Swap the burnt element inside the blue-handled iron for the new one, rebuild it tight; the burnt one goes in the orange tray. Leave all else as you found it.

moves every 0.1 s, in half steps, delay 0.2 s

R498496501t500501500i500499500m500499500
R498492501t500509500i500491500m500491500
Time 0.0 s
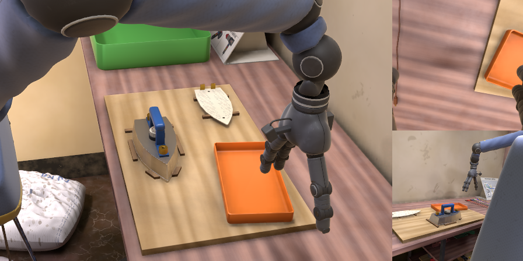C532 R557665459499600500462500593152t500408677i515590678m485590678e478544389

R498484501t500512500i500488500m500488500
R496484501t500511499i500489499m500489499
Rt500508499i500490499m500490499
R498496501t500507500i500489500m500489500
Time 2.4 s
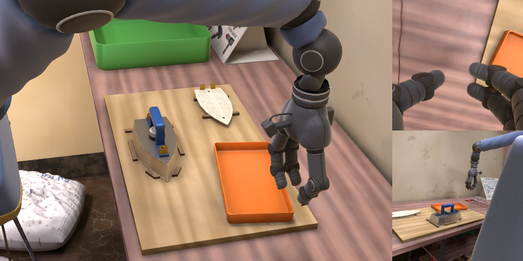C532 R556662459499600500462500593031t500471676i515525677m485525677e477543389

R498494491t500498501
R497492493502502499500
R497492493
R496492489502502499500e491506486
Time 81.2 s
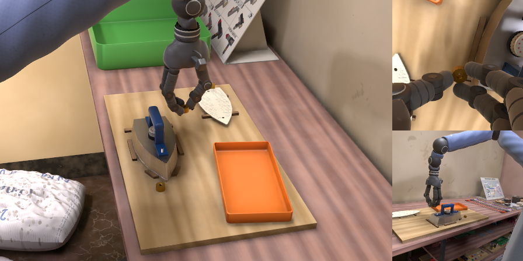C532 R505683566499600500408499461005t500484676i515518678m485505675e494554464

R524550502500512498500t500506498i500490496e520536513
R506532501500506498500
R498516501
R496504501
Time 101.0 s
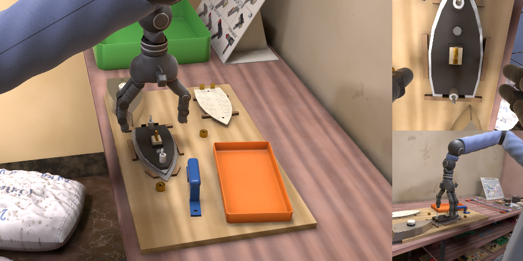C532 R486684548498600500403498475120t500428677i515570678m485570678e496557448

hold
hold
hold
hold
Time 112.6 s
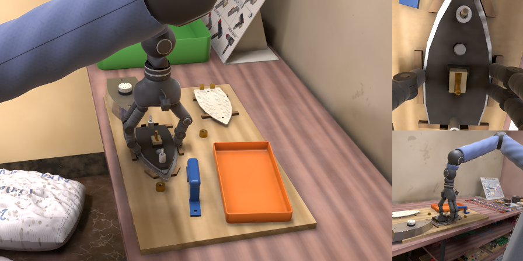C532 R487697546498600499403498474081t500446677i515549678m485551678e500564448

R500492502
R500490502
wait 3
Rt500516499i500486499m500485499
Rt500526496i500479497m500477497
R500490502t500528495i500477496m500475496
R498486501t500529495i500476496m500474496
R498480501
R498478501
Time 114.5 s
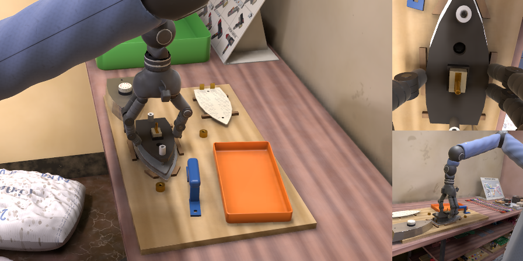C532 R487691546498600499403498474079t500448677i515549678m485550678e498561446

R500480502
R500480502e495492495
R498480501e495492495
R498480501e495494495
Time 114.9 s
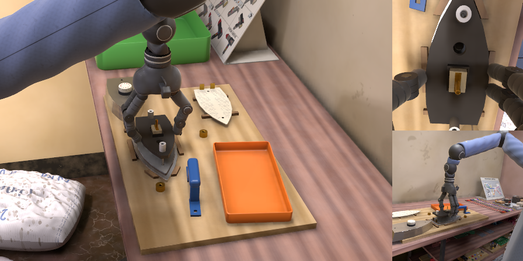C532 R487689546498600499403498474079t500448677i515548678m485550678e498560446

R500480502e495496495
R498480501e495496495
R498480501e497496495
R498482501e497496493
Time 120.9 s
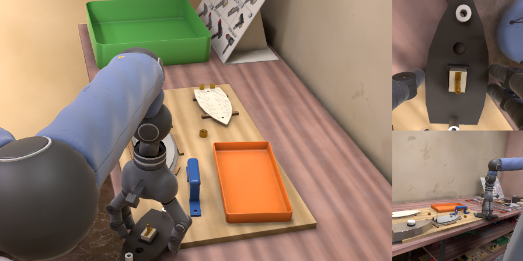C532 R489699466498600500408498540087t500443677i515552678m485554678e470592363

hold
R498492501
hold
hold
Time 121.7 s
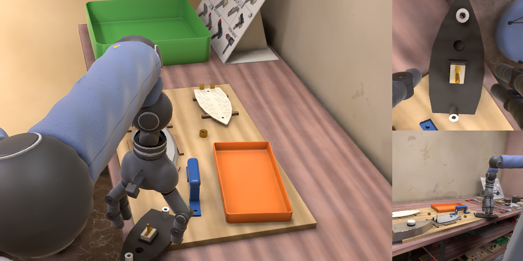C532 R489693466498600500408498539094t500441677i515558678m485558678e469590363

R500466597500474500500t500509500i500488500m500488500e546432585
R499472607500472500500t500511500i500488500m500488500e550438594
R499476609500470498500t500512500i500488500m500488500e549446598
R499478609502468499500t500512500i500488500m500487500e542452598
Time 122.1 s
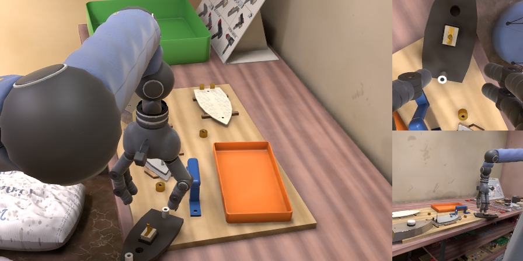C532 R489686482498600500403498525066t500455677i515543678m485544679e475578375

R499480609502468499500t500512500i500488500m500487500e539458598
R500484611502468499500t500507498i500494498m500494498e538466599
R500494611502468499500t500503500i500497500m500497500e540476602
R501506609502470499500t500506499i500496499m500495499e538484601
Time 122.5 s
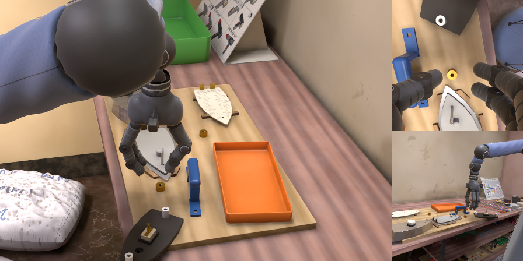C532 R490682505499600499400499503036t500470677i515529678m485529679e484565398

R500518605502474499500t500514496i500489497m500489497e538494599
R500524597502476499500t500502500i500498500m500498500e536504593
R499530564502484499500t500496501i500502501m500502501e528514562
R498532533502490499500e520520529
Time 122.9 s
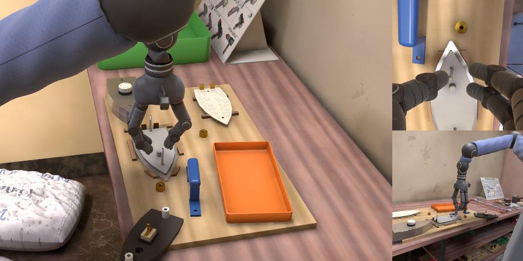C532 R490685529499600499402499480018t500480674i515521676m485521676e494560428

R498520510
R500506502
hold
hold
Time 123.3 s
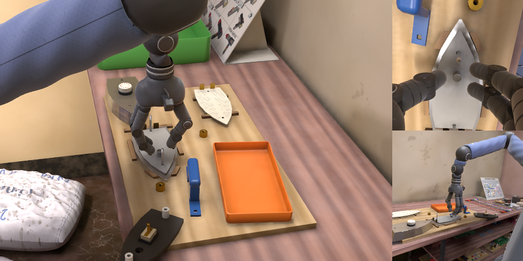C532 R490690533500600500403500475029t500473676i515525678m485525678e496562433

R497512503500498500500m500501500
R497526503
R498528501
R498520500
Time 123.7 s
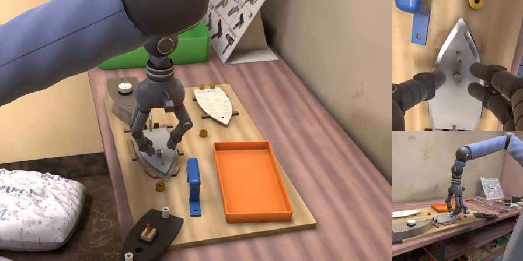C532 R490691534500600500403500474030t500473676i515525678m485525678e497562433

R498510500
hold
hold
Rt500504500i500496500m500495500
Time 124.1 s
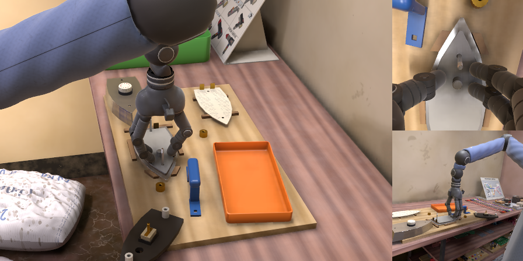C532 R490695534500600500403500474030t500473676i515525678m485526678e499566434

hold
Ri500496500
Rt500504500i500496500m500495500
Rt500504500i500496500m500495500
Rt500504500i500496500m500495500
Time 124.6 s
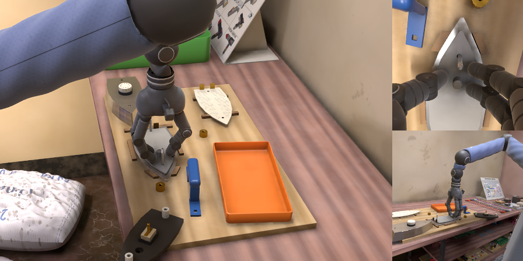C532 R490695534500600500403500474023t500476676i515522678m485522678e499566434

Rt500504500i500496500m500495500
Rt500504500i500496500m500495500
Rt500504500i500496500m500495500
Rt500504500i500496500m500501500
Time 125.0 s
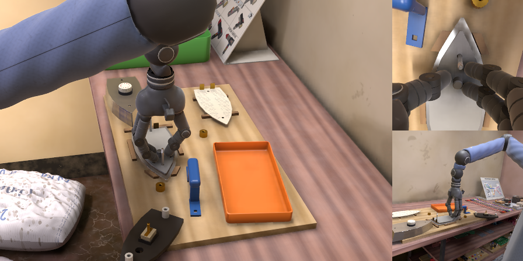C532 R490695534500600500403500474014t500480676i515518678m485517678e499566434

Rt500504500i500496500
R498500501t500499500i500496500m500501499
Ri500496500
Ri500496500
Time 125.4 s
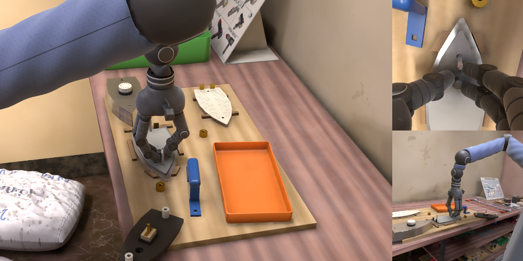C532 R491695534500600500403500474007t500485676i515513678m485516678e499566434

Ri500496500
Rt500502500i500499500m500499500
Rt500506498i500497498m500496499
Rt500509497i500496497m500493498
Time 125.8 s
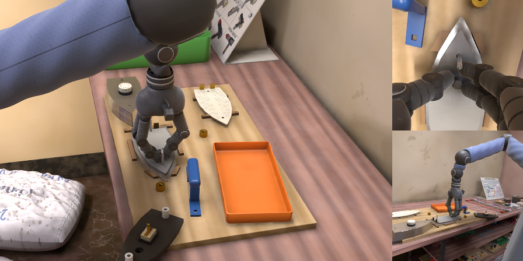C532 R490695534500600500403500474006t500484676i515509678m485516678e499566434

R498494501
R498482501i500497499m500493498
R498474501
R496472501m500492497e490486489
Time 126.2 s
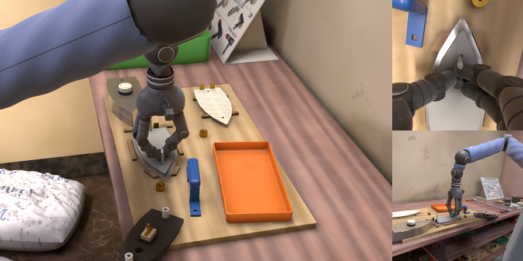C532 R490694534500600500403500474000t500487675i515505675m485516678e498565434

R496472501t500506498i500499500m500491497e490486489
R498472501e492488490
R498472501e493490488
R498472501i500499500e493492488
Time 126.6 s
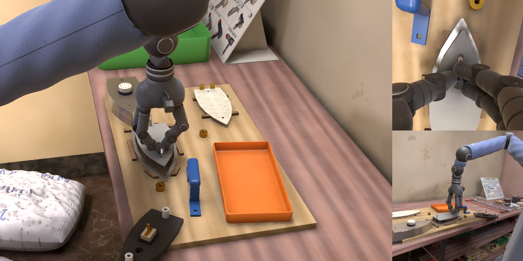C532 R490689534500600500403500474000t500488675i515504675m485515678e496562432

R498472501m500491497e493492488
R498472501e492490490
R498468501e490488489
R498462501e489486487
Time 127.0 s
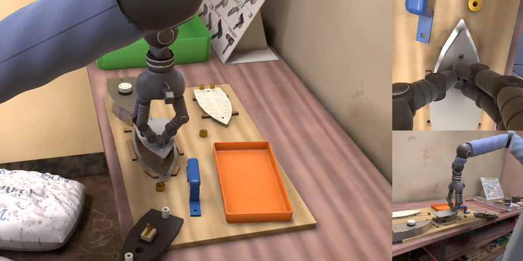C532 R490684534500600500403500474000t500488676i515503675m485515678e495560431

R500460518502498500500e491486502
R501466548e499486531
R504480579502496500500e510492562
R505498600503496503500e517502582
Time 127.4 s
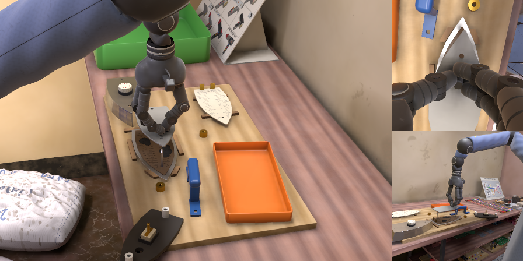C532 R491677538500600501404500474000t500488676i515503675m485515678e492555433

R507510611504496501500
R507514611506496501500
R505514610506494501500
R505512608506494499500e514518588
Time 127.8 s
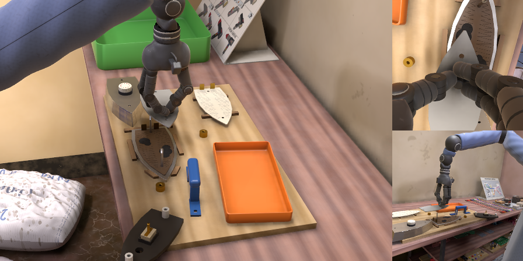C532 R492678557498600502404499471000t500488676i515503675m485515678e495555448

R505514610506494499500e510516589
R506514612506496499500e510522589
R506530594506496501500e513532577
R504560563
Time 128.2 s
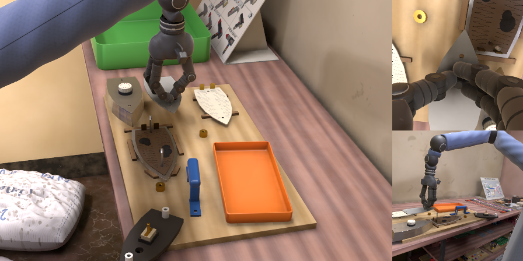C532 R494681583497600506406499467000t500488676i515503675m485515678e498559473

R501574531504498499500
R500564510i500499500m500490497
R498542501
R496524499
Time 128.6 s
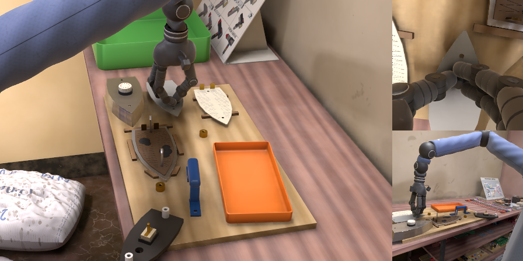C532 R495695592496600507406499465000t500488676i515503675m485515678e501568482

R498510501
R498502501
hold
R498498500
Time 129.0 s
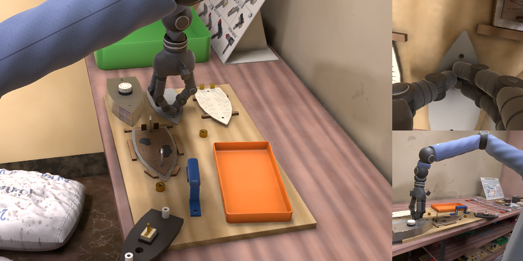C532 R494698592496600508406499465000t500487676i515503676m485515678e503570483

hold
Rt500503499m500495498
R498498501500502500500t500499500m500499500
Rt500498500i500502500m500502500
R498498501500500500500t500497500i500503500m500503500
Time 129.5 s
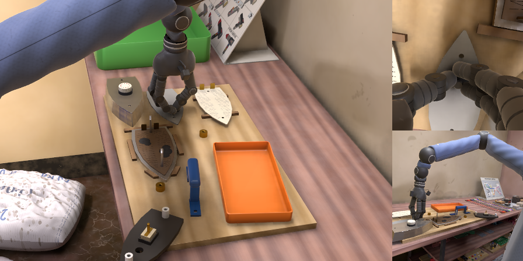C532 R494698592496600508406499465000t500487676i515503676m485516679e503570483

R498488500t500496500i500505500m500504500
R498470500t500491500i500514501m500507499e493484494
R497458497498492500500t500489501i500519502m500509500e487472495
R491458494496478499500i500517502m500506500e484468500
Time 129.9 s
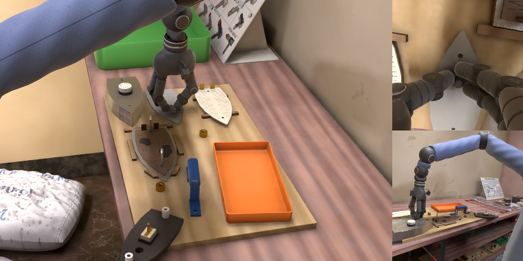C532 R495697591496600508406499465007t500483676i515506675m485519679e503570482

R491464487494466501500e483470504
R488474481494462501500t500498500i500505501e483472504
R487482478494462501500
R485486476494462501500
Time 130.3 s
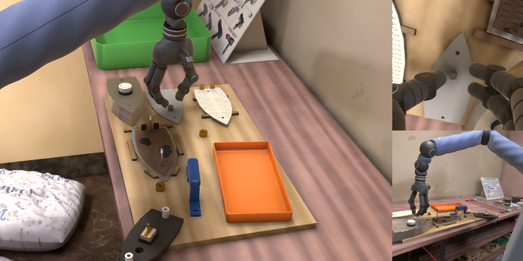C532 R493689589495600504415498447029t500473677i515525678m485525678e498561482

R485486478494462501500
R485486478492462500500
R485488478492462500500
R487488478492462500500
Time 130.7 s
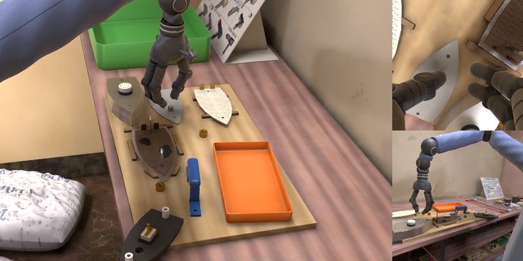C532 R491686583494600498433495426030t500473677i515525678m485525678e495556483

R487488478494462501500e479472511
R489488479494462501500
R487486478494462499500
R484488480494462501500
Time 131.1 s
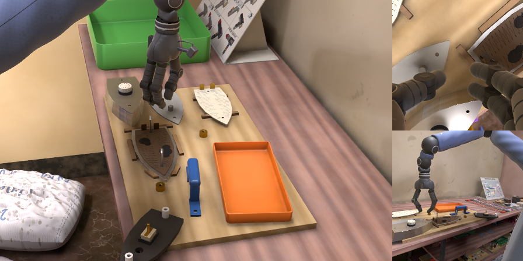C532 R489684579495600493453491412030t500473677i515525678m485525678e491552484

R484486480492462500500
R487488478492462500500
R487488476494462501500
R485488476494462501500e474472506
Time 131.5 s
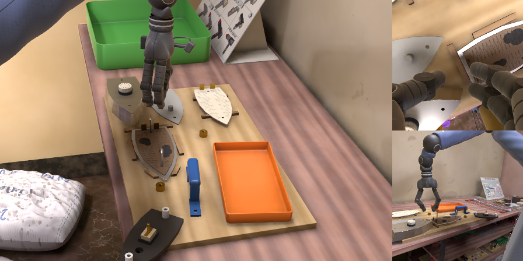C532 R486682574498599486482486403030t500473677i515525678m485525678e485544486

R484488474494462501500
R481486475492462498500
R483496475494466499500
R488510483494472501500
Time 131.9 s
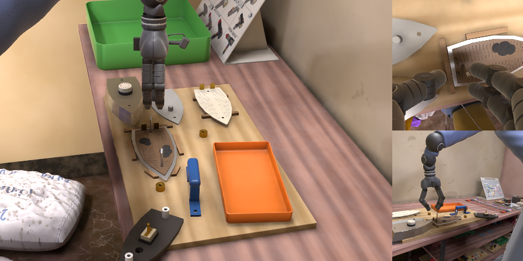C532 R483680568502598482510482402030t500473677i515525678m485525678e480538487

R493518488496480501500
hold
hold
hold
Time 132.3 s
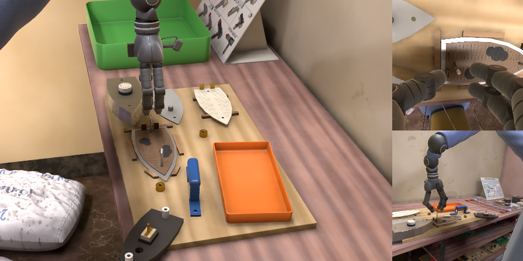C532 R482682565505598480524479405030t500473677i515525678m485525678e478537488

hold
hold
R497508503t500505500i500495500m500494500
R497518503
R497522503t500505500i500495500m500494500
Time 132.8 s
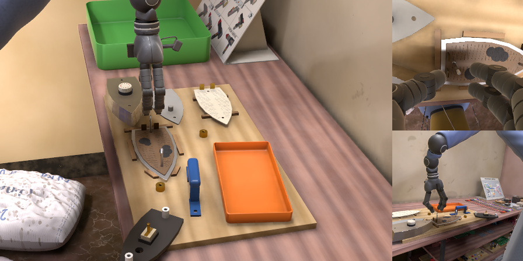C532 R482682565505598480524479405030t500473677i515525678m485525678e478537488

R497520503500502500500t500505500i500495500m500494500
R495518503t500505500i500495500m500494500
R496518501t500505500i500495500m500494500
R498518501t500505500i500495500
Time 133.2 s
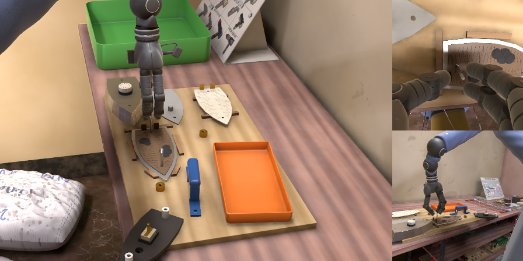C532 R482687566505598480524479405014t500481676i515518678m485517679e481541491

R498518501t500501499i500498499m500498499
R498516501t500505498i500496498m500495498e504510511
R498514501t500501499i500499499m500498499
R498512500t500504499i500497499m500496499
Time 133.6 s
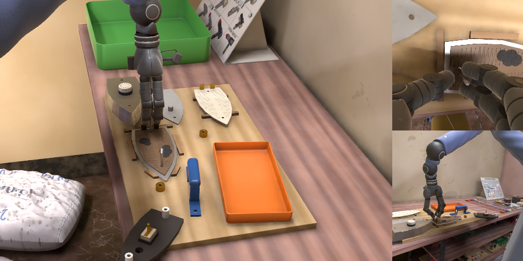C532 R482692566505598480523479405006t500485676i515514677m485512678e482543492

R498512500t500506498i500495499m500495498
R498512501t500507498i500494499m500494498
R498512501
R498510501t500495503i500503502m500506502
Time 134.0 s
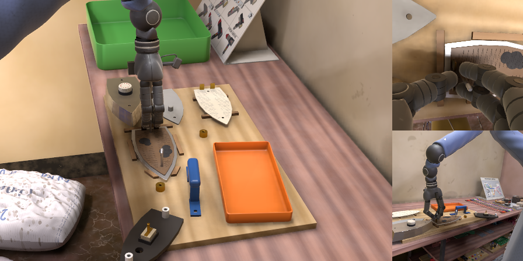C532 R482695566505598480523479405000t500491674i515509676m485507676e483544493

R498508501t500492504i500505502m500507503
R498506501t500492504i500505502
Rt500497502i500502501m500502501
Rt500496502
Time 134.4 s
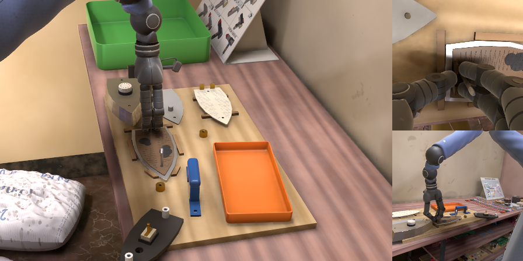C532 R482697566505598480524479405002t500488676i515512678m485512678e484546494

hold
Rt500503501i500495500m500495500
Rt500504501i500494500m500494500
Rt500504500m500494499
R498496500496500499500t500503499i500497499
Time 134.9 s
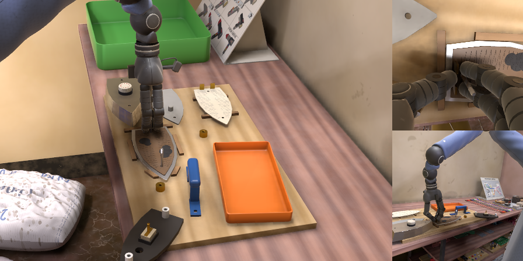C532 R482696566505598480523479405000t500489677i515511679m485512679e484546494

R498492500494500499500t500507496i500494497m500494497
R498484501t500511494i500491495m500492496
R496478501m500491496
R496476499t500511495
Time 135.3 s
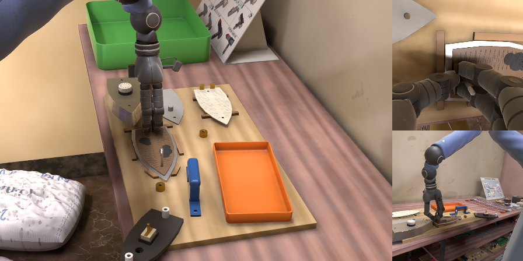C532 R482696566505597478523477406000t500492676i515508678m485508678e483545495

R498480500i500492497
R500488502498500500500
R498494501
hold
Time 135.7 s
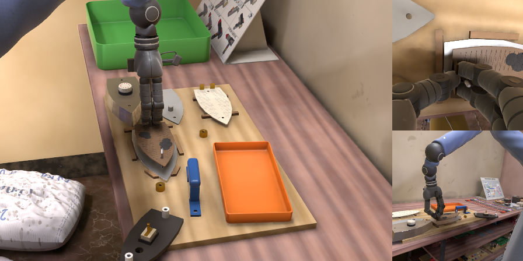C532 R482692566505597477523477406000t500492676i515508678m485508678e481543494

hold
R498492501
R498488501
R498480501
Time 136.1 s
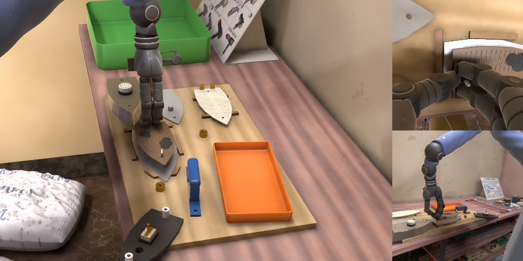C532 R482691566505597477523476406000t500492676i515508678m485508678e481543495

R498474500
R498470500
R498470501
R498468501e490484491
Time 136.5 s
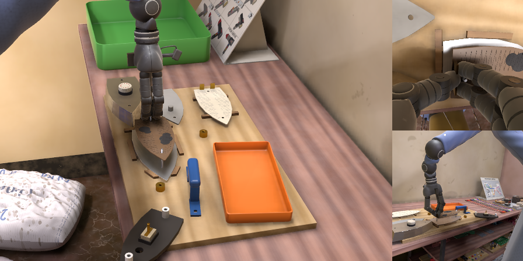C532 R482688566505597477523477406000t500492676i515508678m485508678e480541493

R500466500500502500500e489482487
R515464489e491482475
R536466478500504500500e498488465
R561478461502506500500e509498453
